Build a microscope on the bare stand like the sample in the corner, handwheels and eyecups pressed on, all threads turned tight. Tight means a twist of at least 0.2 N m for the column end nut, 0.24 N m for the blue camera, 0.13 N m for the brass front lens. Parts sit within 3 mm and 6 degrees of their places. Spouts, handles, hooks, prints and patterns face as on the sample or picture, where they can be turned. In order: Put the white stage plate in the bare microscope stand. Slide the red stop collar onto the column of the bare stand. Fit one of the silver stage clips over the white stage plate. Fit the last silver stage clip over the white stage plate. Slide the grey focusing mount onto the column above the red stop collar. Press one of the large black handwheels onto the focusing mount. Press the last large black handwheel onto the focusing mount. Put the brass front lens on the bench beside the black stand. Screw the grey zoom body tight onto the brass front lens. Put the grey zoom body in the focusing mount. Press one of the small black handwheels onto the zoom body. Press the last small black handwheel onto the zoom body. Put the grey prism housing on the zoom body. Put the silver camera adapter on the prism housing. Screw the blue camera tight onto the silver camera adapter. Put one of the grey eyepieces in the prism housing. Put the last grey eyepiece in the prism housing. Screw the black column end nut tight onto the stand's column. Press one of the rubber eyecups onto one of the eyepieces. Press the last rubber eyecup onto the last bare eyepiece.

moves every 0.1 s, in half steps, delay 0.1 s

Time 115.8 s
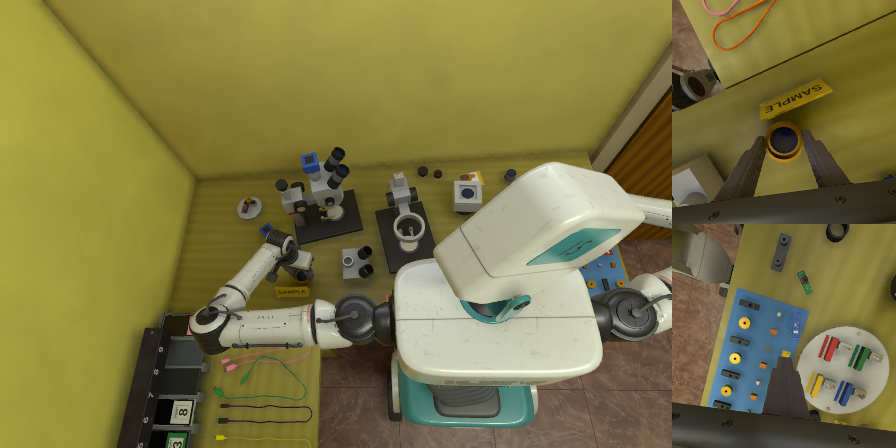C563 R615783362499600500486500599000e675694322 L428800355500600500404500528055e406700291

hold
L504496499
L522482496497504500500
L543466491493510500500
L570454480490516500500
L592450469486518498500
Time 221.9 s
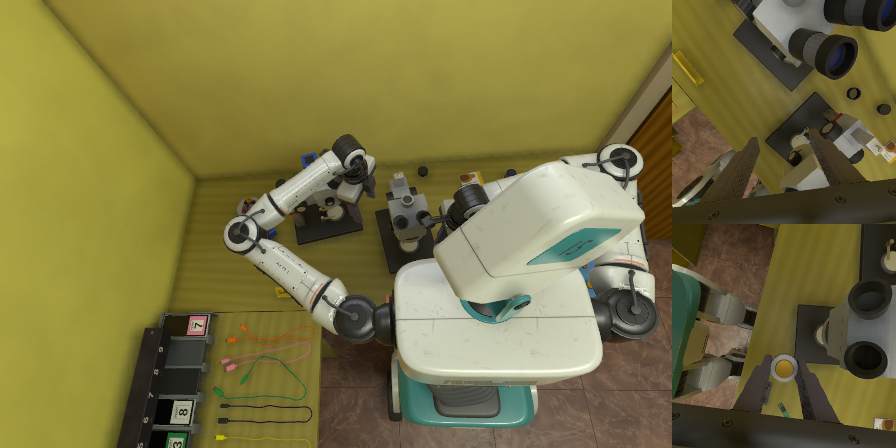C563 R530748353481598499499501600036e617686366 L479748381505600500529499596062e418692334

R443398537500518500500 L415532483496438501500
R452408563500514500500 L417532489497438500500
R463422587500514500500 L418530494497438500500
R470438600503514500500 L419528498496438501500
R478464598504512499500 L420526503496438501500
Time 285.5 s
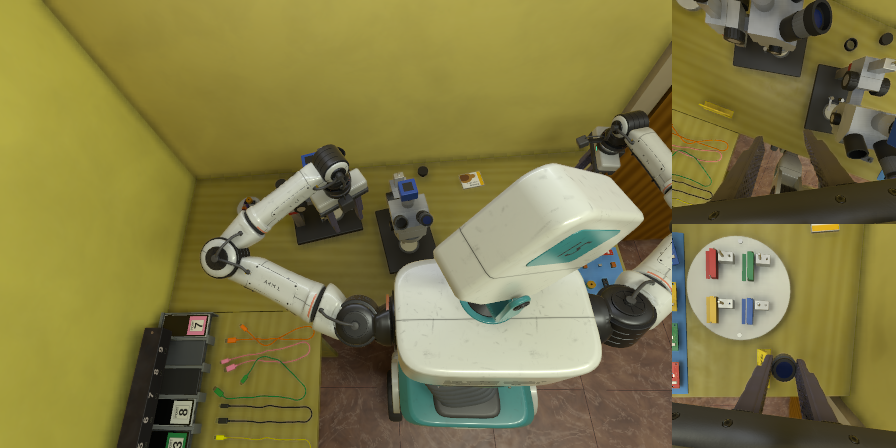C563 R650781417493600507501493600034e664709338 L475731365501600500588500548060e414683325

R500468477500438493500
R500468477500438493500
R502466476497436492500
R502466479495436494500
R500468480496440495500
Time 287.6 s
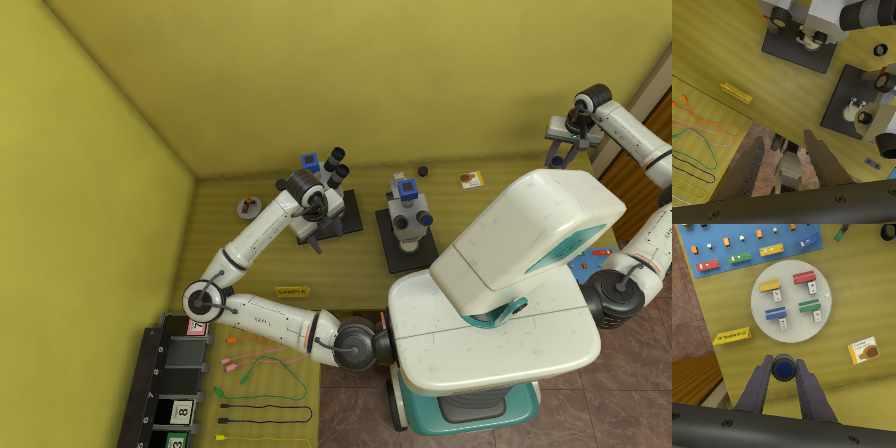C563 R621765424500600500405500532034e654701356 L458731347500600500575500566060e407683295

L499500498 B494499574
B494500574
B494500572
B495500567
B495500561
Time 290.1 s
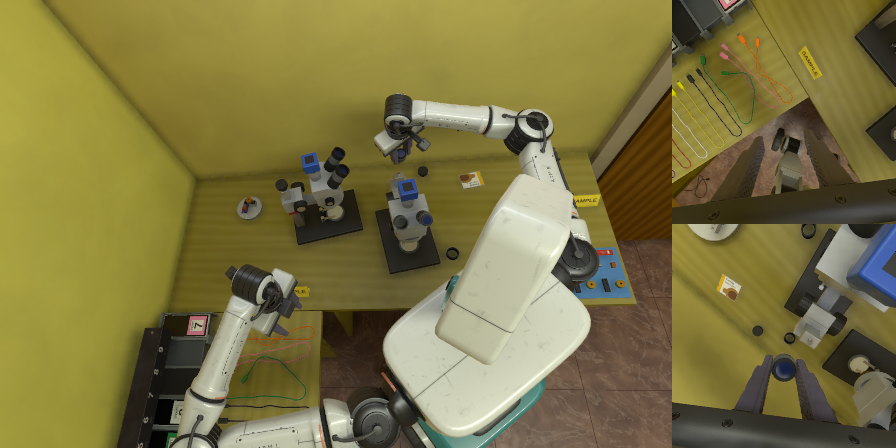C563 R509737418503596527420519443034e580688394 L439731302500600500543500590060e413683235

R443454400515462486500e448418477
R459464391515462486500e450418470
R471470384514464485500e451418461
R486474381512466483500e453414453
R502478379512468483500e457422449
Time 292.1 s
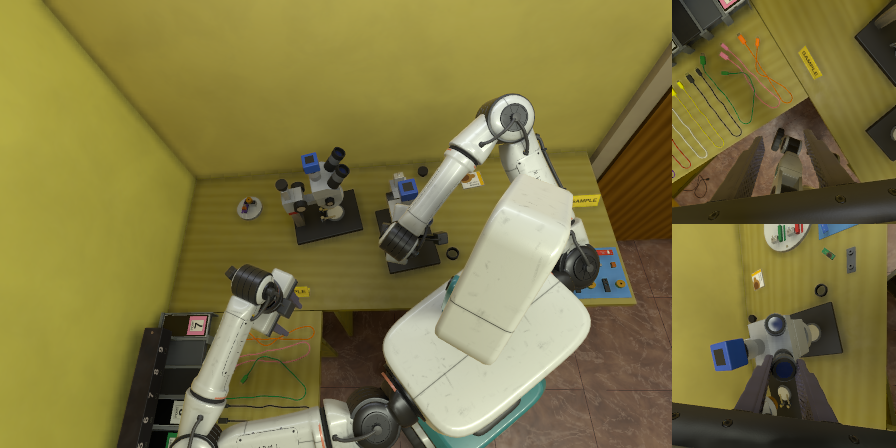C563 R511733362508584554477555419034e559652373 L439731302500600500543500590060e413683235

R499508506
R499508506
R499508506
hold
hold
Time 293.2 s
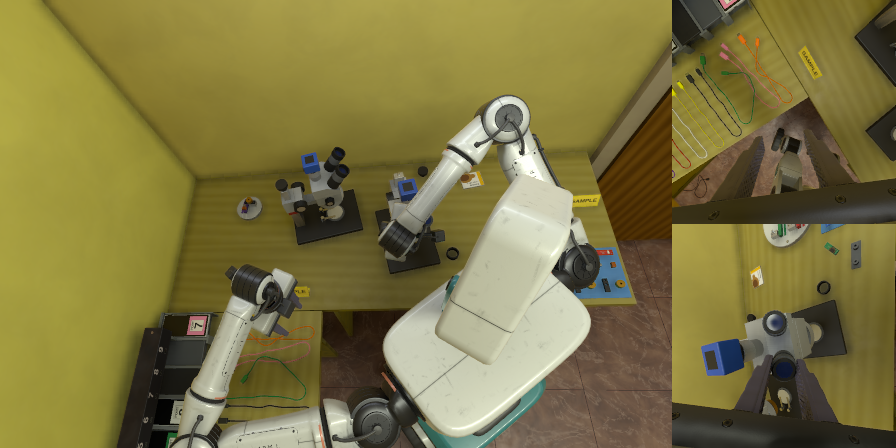C563 R511739366508584554477555419034e558655375 L439731302500600500543500590060e413683235

hold
hold
R500502500500500500514
R498500501
hold
hold
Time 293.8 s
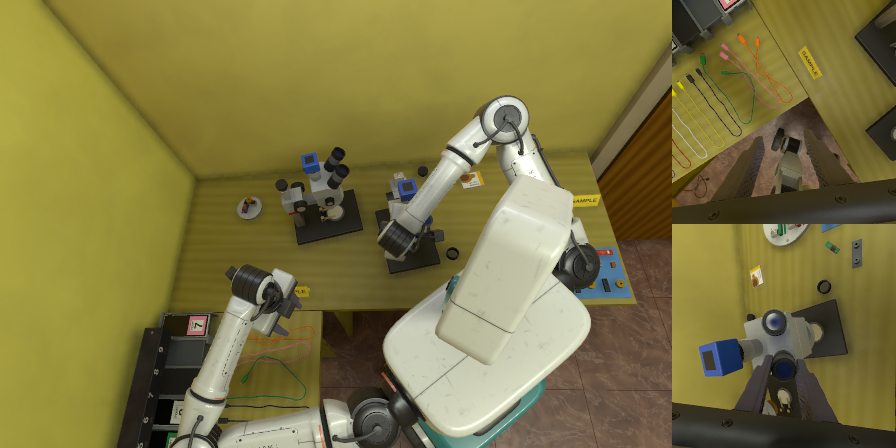C563 R511739366508583554477555420045e558655375 L439731302500600500543500590060e413683235

hold
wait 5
R503500500
hold
hold
hold
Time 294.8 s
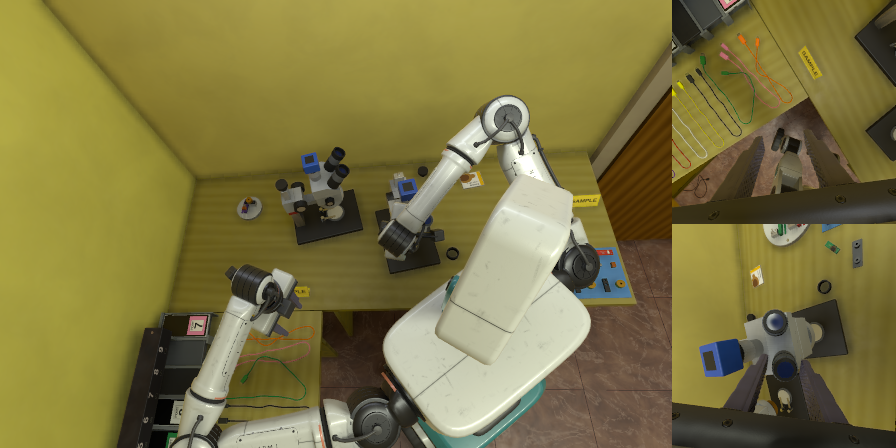C563 R511739366508583554477555420048e558655375 L439731302500600500543500590060e413683235

R498476484
R491454474498502501500
R466454498498508507500
R442470536494516512506
R436500575489522516500e506520518
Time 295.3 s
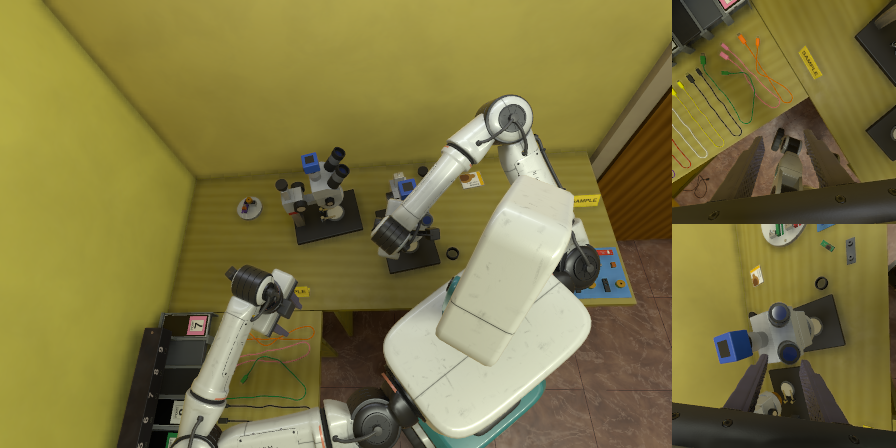C563 R504730367507585552469551420048e558653374 L439731302500600500543500590060e413683235

R444526602489524516500
R459538613490524517500
R474542616490526517500
R487546620489526516500
R497550620488526514500
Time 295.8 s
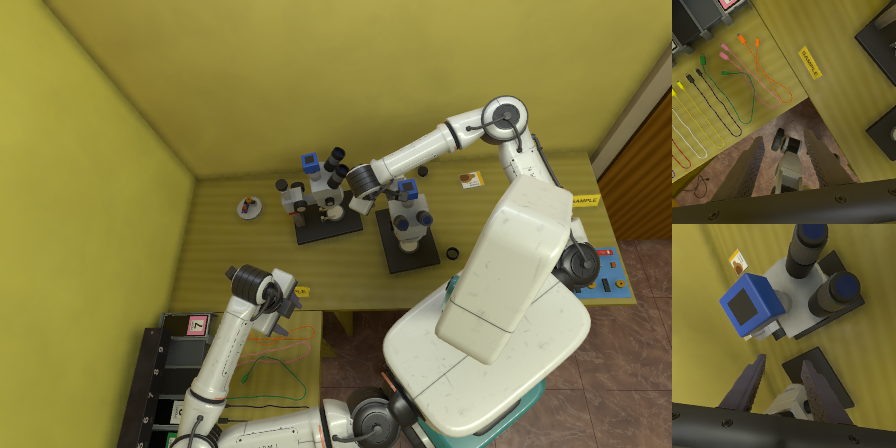C563 R494740397506591540444536426054e562665383 L439731302500600500543500590060e413683235

R507552617488528514500
R518556614489530516500
R530562607489530516500
R542568601489530516500
R556574588491530514500e540542520
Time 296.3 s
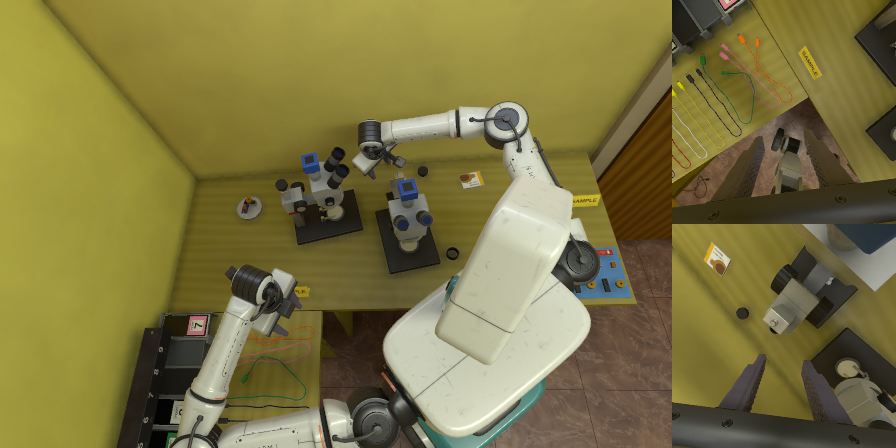C563 R500756427503596527421519442054e570679390 L439731302500600500543500590060e413683234

R566578578492528513500
R575578567494528512500
R581580559494526512500
R585578554494524512500
R586574548496524511500
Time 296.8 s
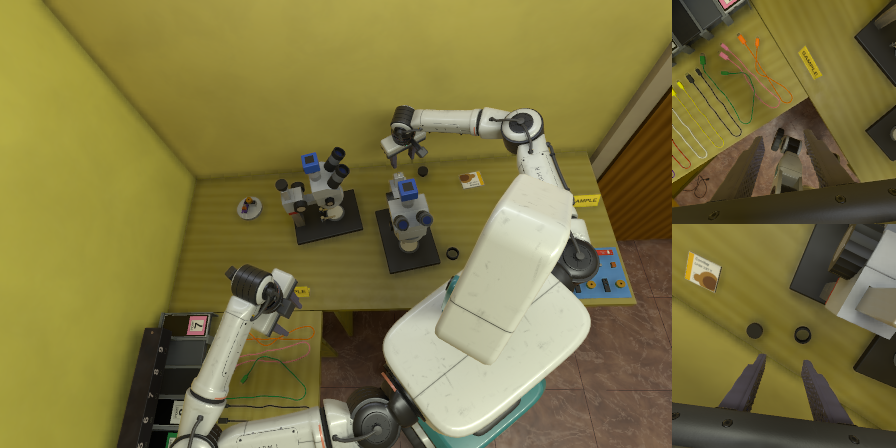C563 R521778445498598519407505463054e584692394 L439731302500600500543500590060e413683234

R575570537496520508500
R560566527496514505500
R538556517497508502500
R519546508498504501500
R505526504
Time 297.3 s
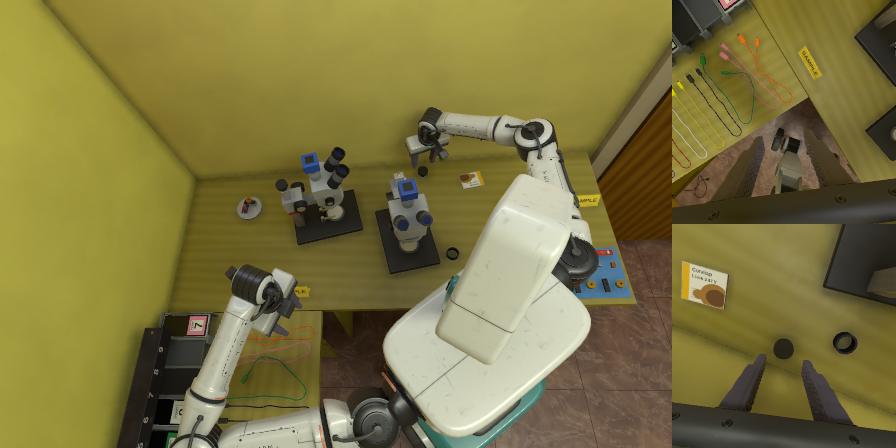C563 R535794452495599516403500474054e591701394 L439731302500600500543500590060e413683235

hold
hold
R499500498
R499504498
R499518498502502499500
R499532498
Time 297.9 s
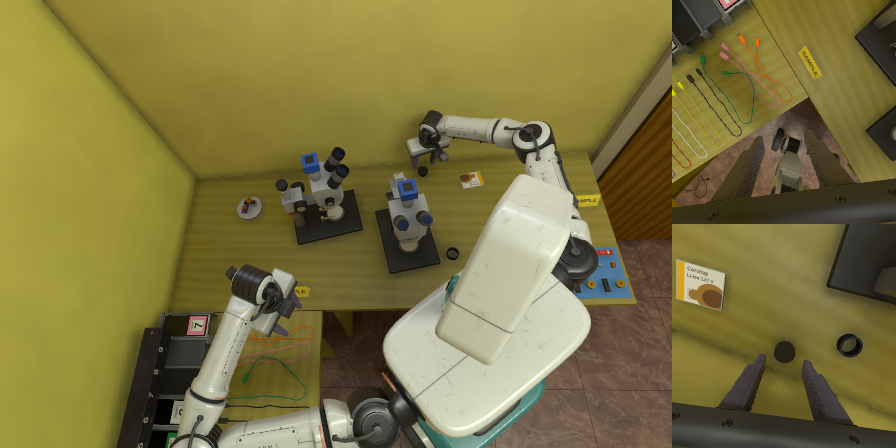C563 R535796452496599516403500475054e590702394 L439731302500600500543500590060e413683235

R499540498
R499540498
R500532500
R500524500
R500512500501500502500
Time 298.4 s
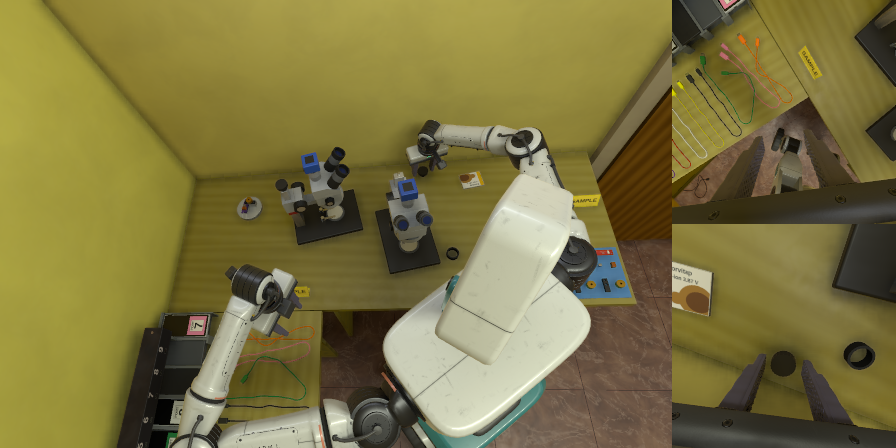C563 R535806451496598517403500475054e587708394 L439731302500600500543500590060e413683235

hold
hold
R500500500500500500460
R500500500500500500460
R500500500500500500460
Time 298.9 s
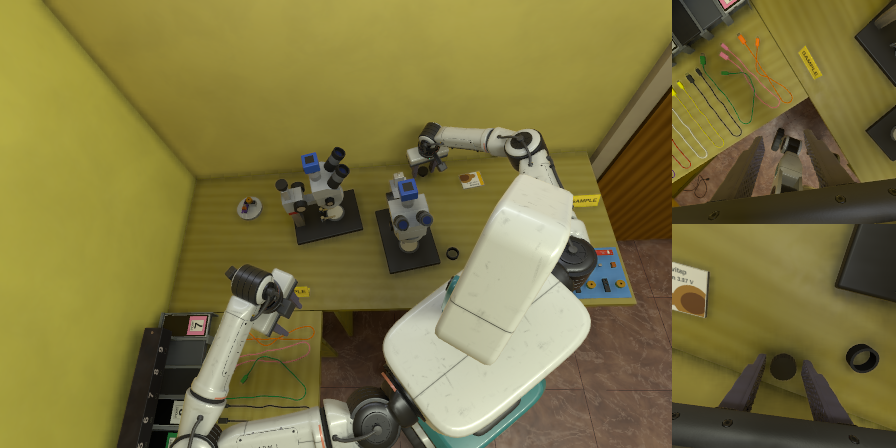C563 R535807451495598517403500475041e588708394 L439731302500600500543500590060e413683235

R500500500500500500460
R500500500500500500490
R500500500500500500490
R500500500500500500490
R500494500
R500488500
R500478500
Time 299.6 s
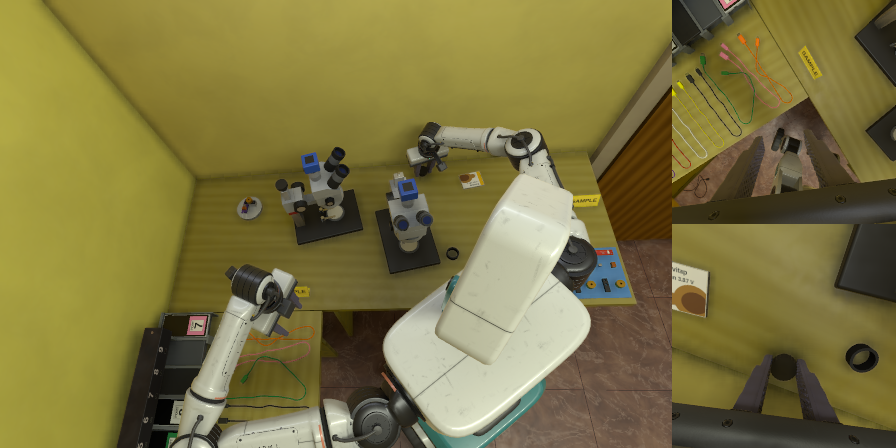C563 R535806451495598517403500475036e588707394 L439731302500600500543500590060e413683235

R500472500
R500466500
R500468500e502476503
R500480500e501484502
hold
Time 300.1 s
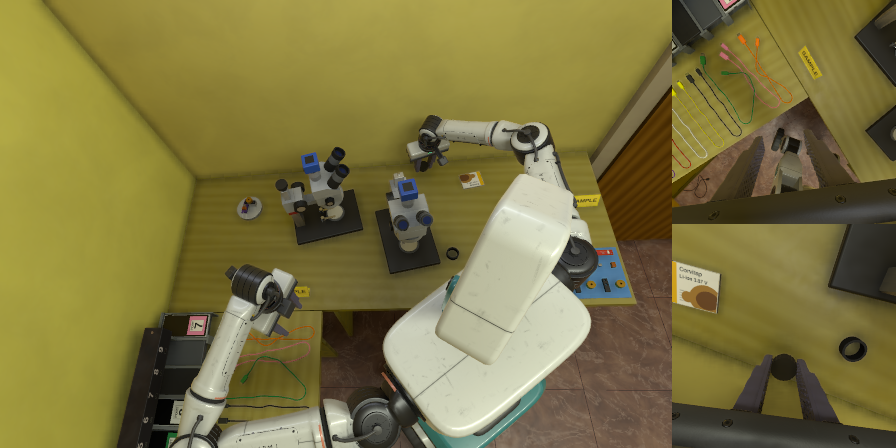C563 R535798451495598517403500475036e590702394 L439731302500600500543500590060e413683235

hold
hold
R490478487500494500500
R482454473497488500500
R473432460497482500500
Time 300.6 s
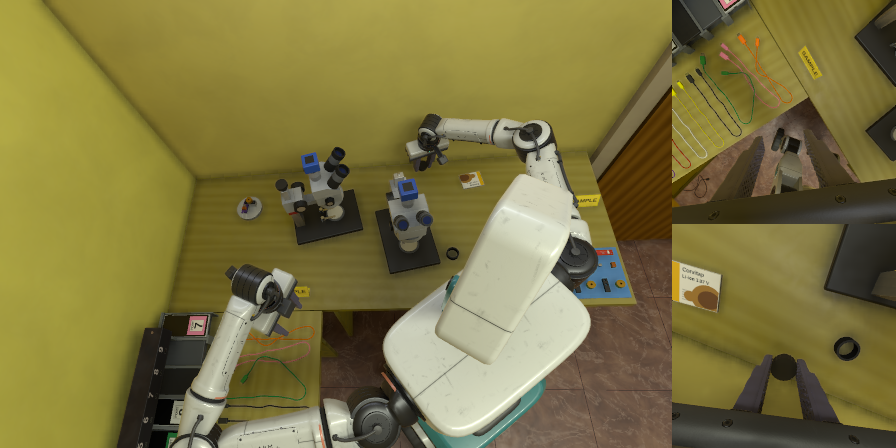C563 R533793449495598517404500471036e592699395 L439731302500600500543500590060e413683235

R466420451496476501500
R462408446496474501500
R462402446496474501500
R463398450497474500500e505452494
R464396455497472500500e500452493
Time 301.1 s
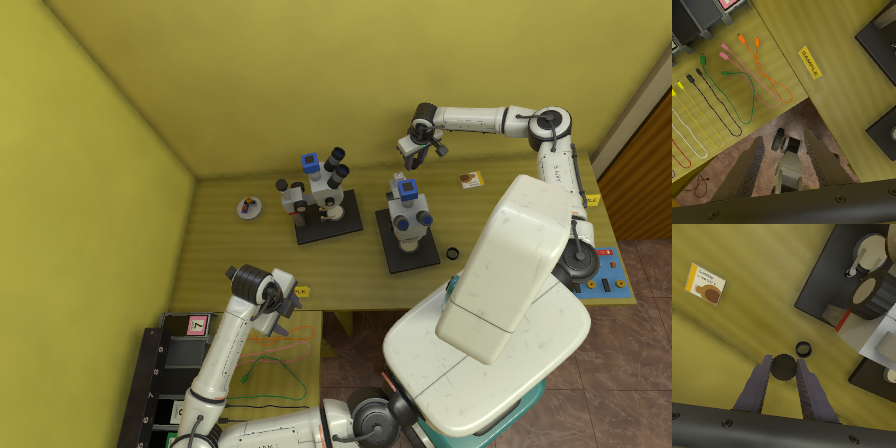C563 R523768435491599513414498449036e596687394 L439731302500600500543500590060e413683235

R464394455498474501500e492452493
R467394455500476500500
R469400448502476499500
R473410440503478500500
R478430437503480500500
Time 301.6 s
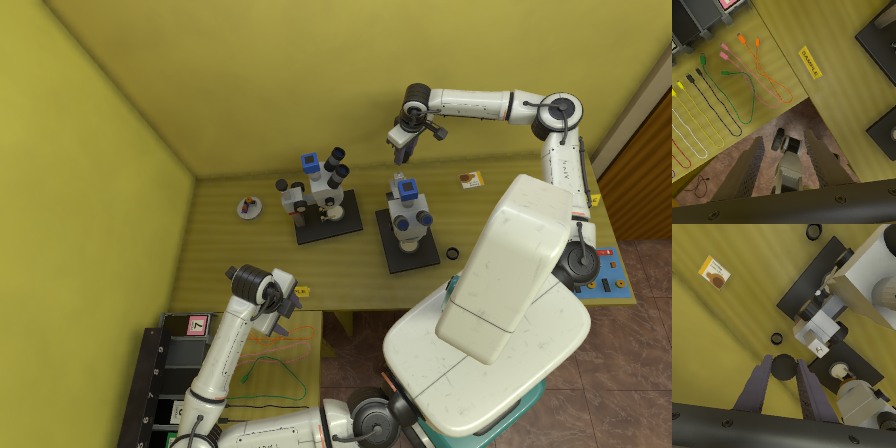C563 R514740421488599512428499430036e595675391 L439731302500600500543500590060e413683235

R482454439500484500500
R488492457500490500500
R493520478500494500500
R498522491
hold
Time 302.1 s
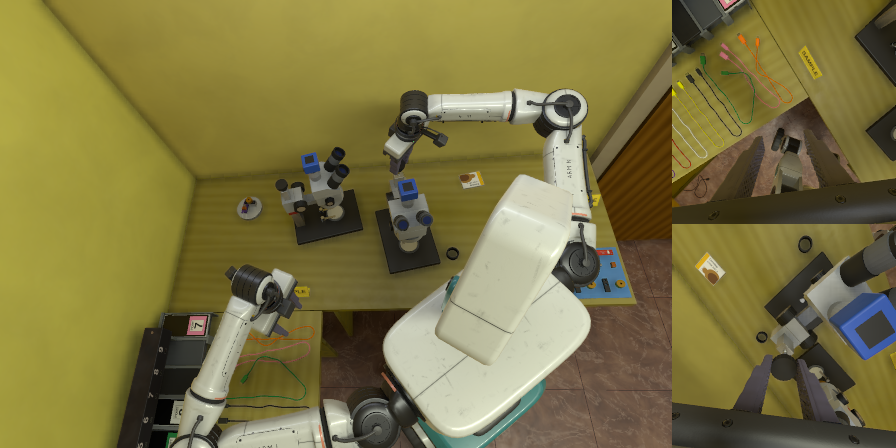C563 R511737411487598511435500424036e594673391 L439731302500600500543500590060e413683235

hold
R500500500
R500502500
R498506501
R500510503
R500516503
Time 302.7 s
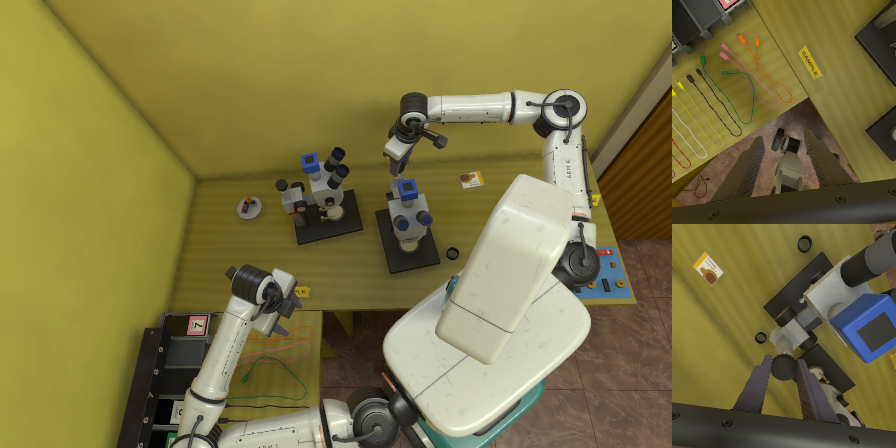C563 R511739411487598511435500424036e594674391 L439731302500600500543500590060e413683235

R498520501
R500516500
R500512500
R500510500e500498500
R500512500e499494498
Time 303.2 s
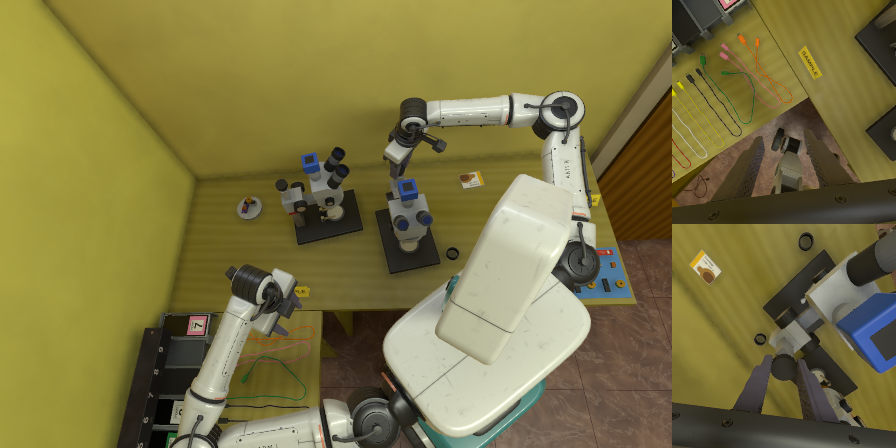C563 R511743411487598511435500424036e594675391 L439730302500600500543500590060e413683235

R500510500
R498508501
R498508501
hold
hold
R500504500
R500502500500500500510
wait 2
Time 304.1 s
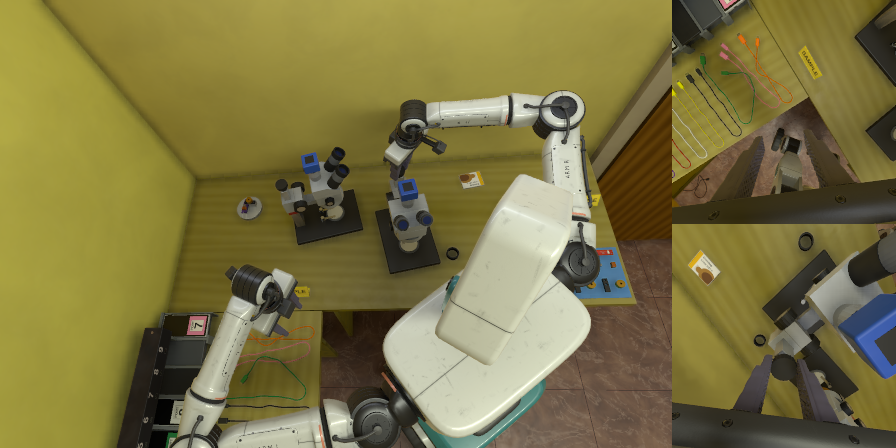C563 R511744411487599511435500424036e594675391 L439731302500600500543500590060e413683235

hold
hold
hold
hold
R500500500492502493500
R500500500486502485500
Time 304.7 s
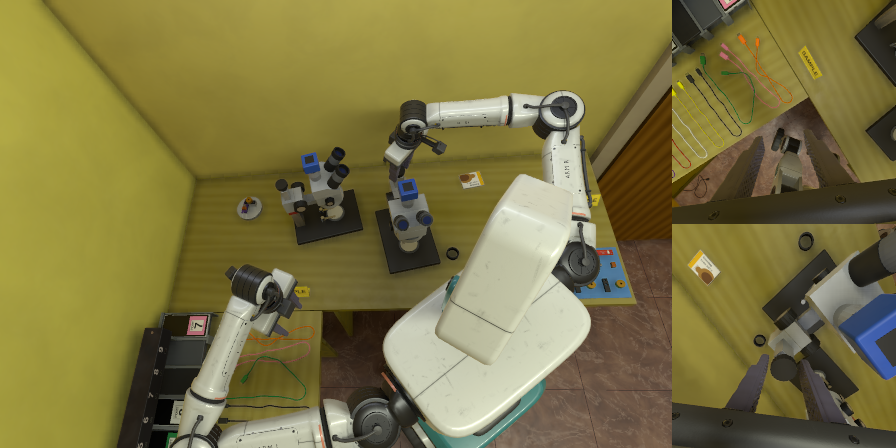C563 R511744411487599510435500424046e593675391 L439730302500600500543500590060e413683235

R498502501485500484500
R500502500486500485500
R500502500493502490500
R500500500
hold
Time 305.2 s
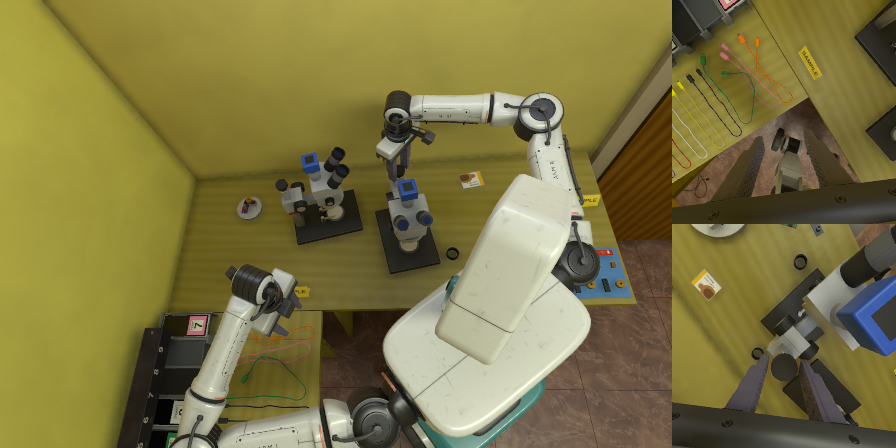C563 R511745411500600500434500425046e584675391 L439731302500600500543500590060e413683235

R500500500500500500460
R500500500500500500460
R500500500500500500460
hold
R500500500500500500463
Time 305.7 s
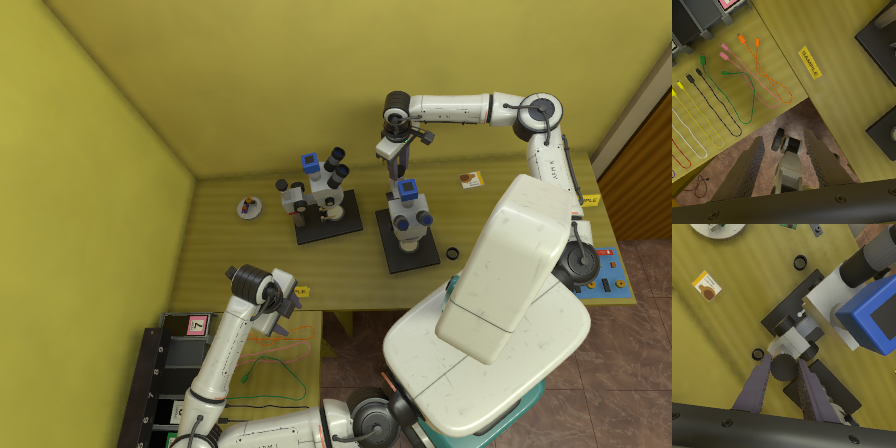C563 R511745411500600500434500425036e584675391 L439731302500600500543500590060e413683235

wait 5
R500504500500548500500
R500508500500594500500
R500510500500610500500
R500510500500612500500e498490497
R498510501500612500500e496486495
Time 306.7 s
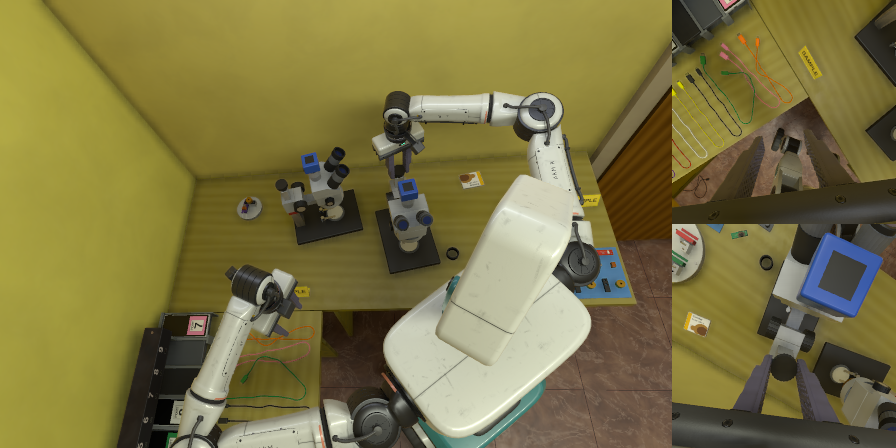C563 R511745411500600500402500482036e584673391 L439730302500600500543500590060e413683235

R498510501500612500500e496486495
R498510501500614500500e496488495
R498510501500614500500e496488495
R498510501500612500500e496488495
R498510501500612500500e496488495
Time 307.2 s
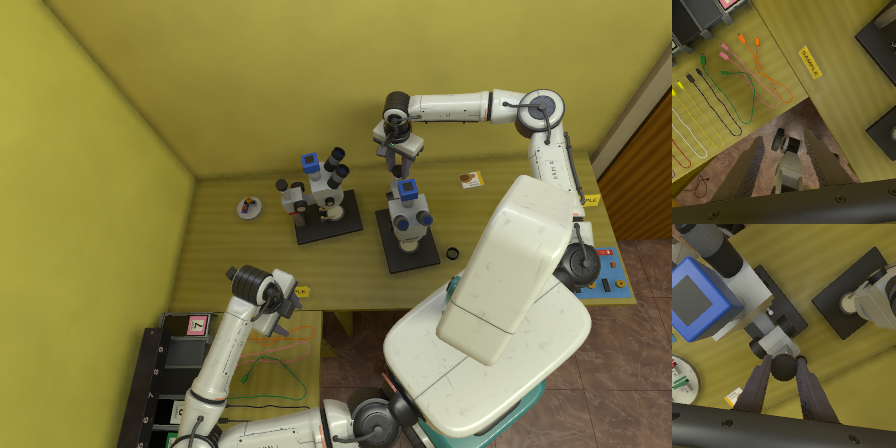C563 R511745411500600500436500577036e583669389 L439730302500600500543500590060e413683235

R498510501500612500500e496488495
R498510501498612501500e495486494
R498510501498614501500
R498510501500614500500
R498510501500612500500
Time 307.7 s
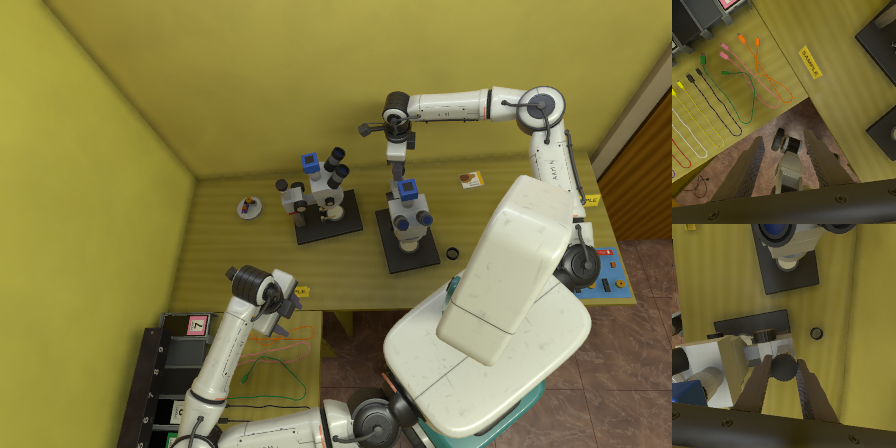C563 R511745411500600500536500593036e581665387 L439731302500600500543500590060e413683235

R498510501498612501500e498500501
R498510501498612501500
R498510501498612501500e502506503
R498510501498614501500e501506502
R498510501498614501500e502506503
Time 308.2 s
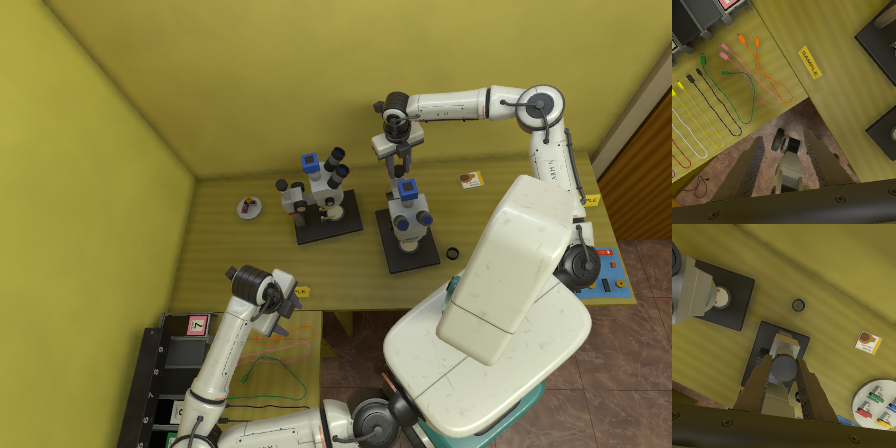C563 R511745411500600500599500514036e581664387 L439731302500600500543500590060e413683235

R498510501500612500500e502506503
R498510501500612500500
R498510501498612501500e502506503
R498508501500612500500e503504500
R500506500500614500500e499492496
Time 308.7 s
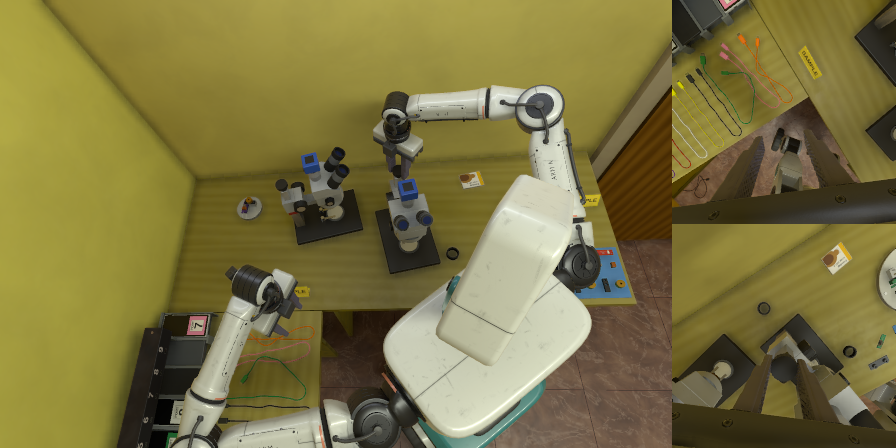C563 R511745411500600500561500421036e581664387 L439731302500600500543500590060e413683235

R500502500500606500500
R500502500500566500500
hold
hold
R498502501500500500500
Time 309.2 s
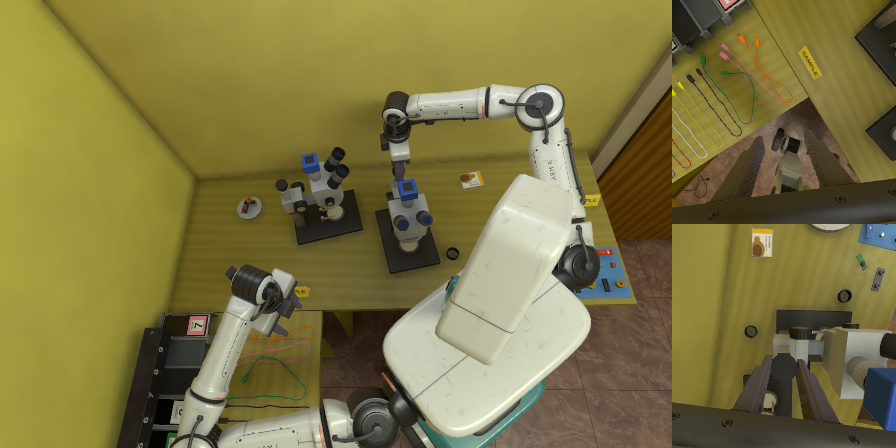C563 R511745411500600500504500400036e580662386 L439730302500600500543500590060e413683235

hold
R500502500500500500510
hold
hold
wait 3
R500498500500492500500
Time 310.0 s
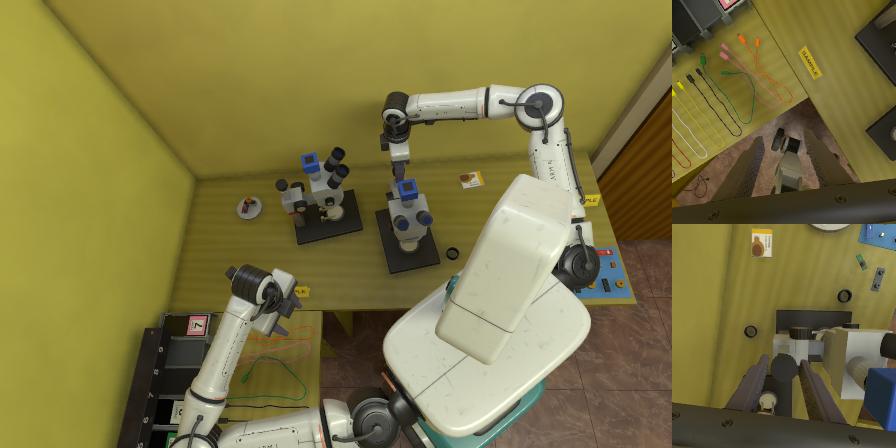C563 R511745411500600500504500400046e580662386 L439731302500600500543500590060e413683235

R500498500500452500500
R498500501500408500500
R498500501501388502500
R500500500501386502500
R502500499500386500500e505514506
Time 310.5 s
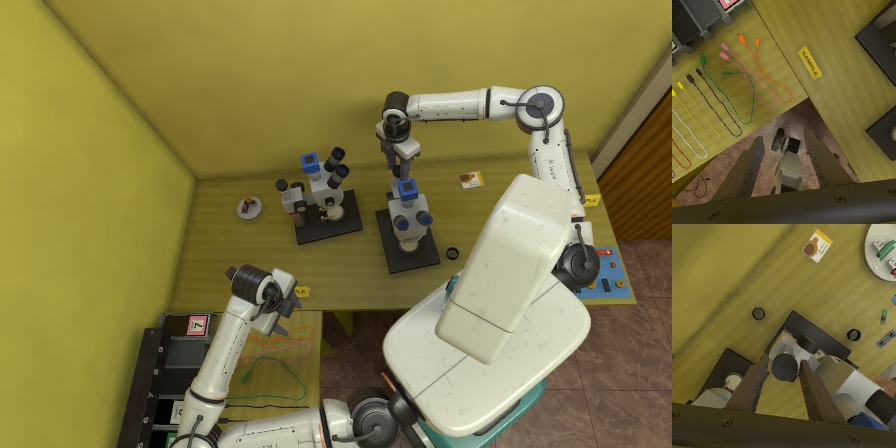C563 R511745411500600500574500433046e582666388 L439731302500600500543500590060e413683235

R500500500500384500500
R498500501500384500500
R501500502500384500500
R500502500500384500500
R500500500500384500500e502510503
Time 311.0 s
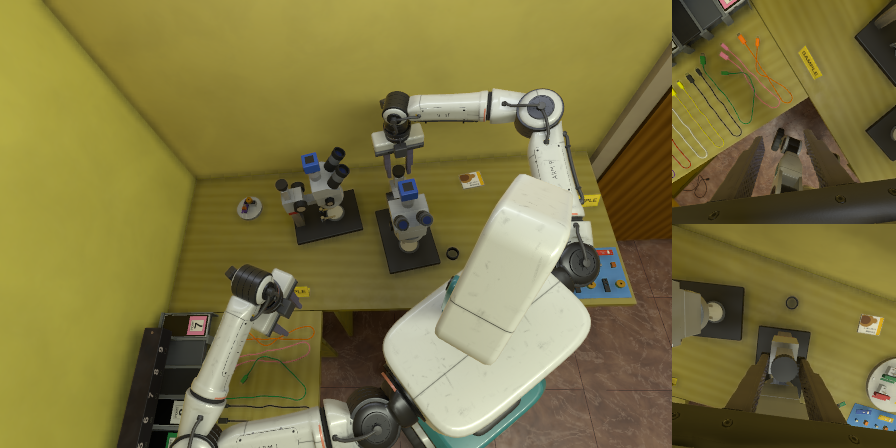C563 R511745411500600500593500536046e583671390 L439731302500600500543500590060e413683235

R498500501500384500500
R500500500500386500500
R500500500500386500500
R500500500500384500500
R500500500498384501500e502508503
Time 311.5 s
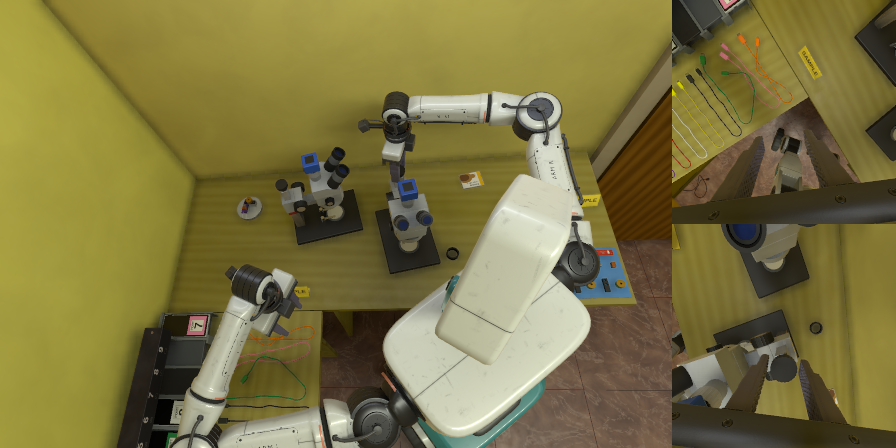C563 R511745411500600500511500599046e583675391 L439731302500600500543500590060e413683235

R500500500498384501500
R500500500501384502500
R499502498500384500500
R500500500500386500500
R500500500500386500500e501508502
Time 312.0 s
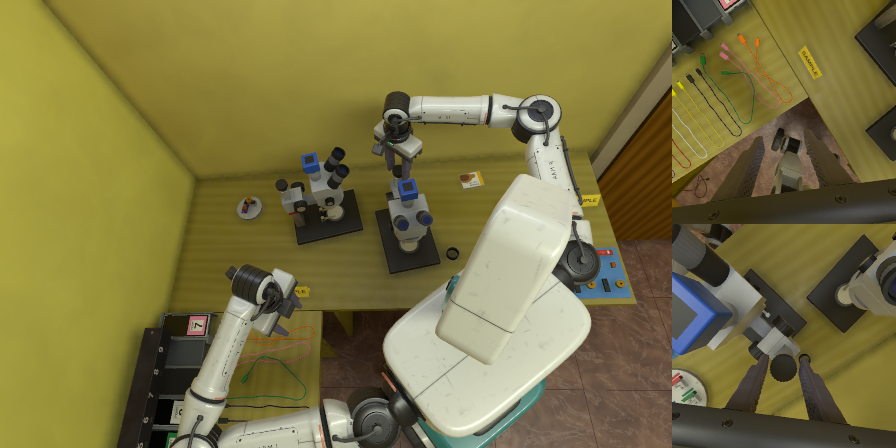C563 R511745411500600500417500555046e584678392 L439731302500600500543500590060e413683235

R502500499500384500500
R500500500500384500500
R500500500500384500500e501508502
R500502500500384500500
R500500500500384500500
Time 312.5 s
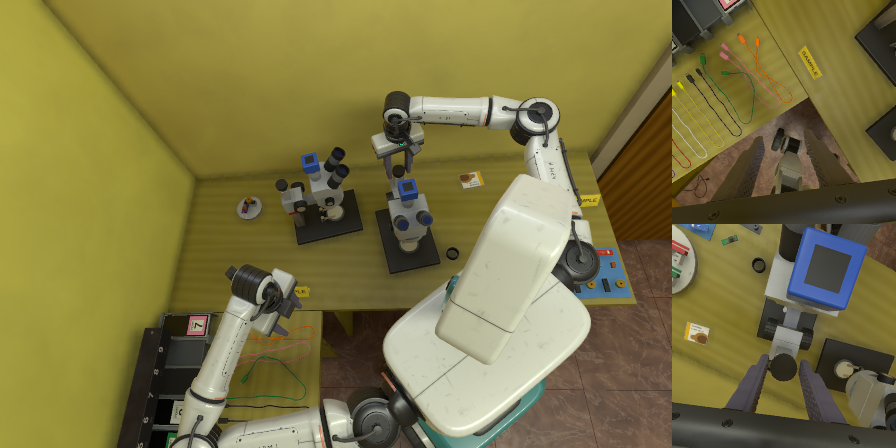C563 R511745411500600500413500451046e584680393 L439731302500600500543500590060e413683235

R500500500500394500460
R500500500500434500460e502498499
R500500500501476502460
hold
hold
